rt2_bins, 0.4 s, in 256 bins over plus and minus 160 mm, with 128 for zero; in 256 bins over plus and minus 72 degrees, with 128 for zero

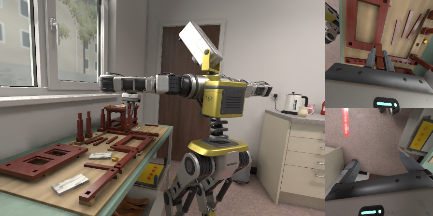R 300 -340 245, 0 0 -100, 20 98 0, 110. L 356 356 188, -13 11 -98, 62 79 1, 19. Base. Camera -620 567 357, 90 -41 -13, -40 -91 5

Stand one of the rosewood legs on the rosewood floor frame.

0 128 128 128 128 128 128 0 92 57 118 128 128 128 255 128 128 128
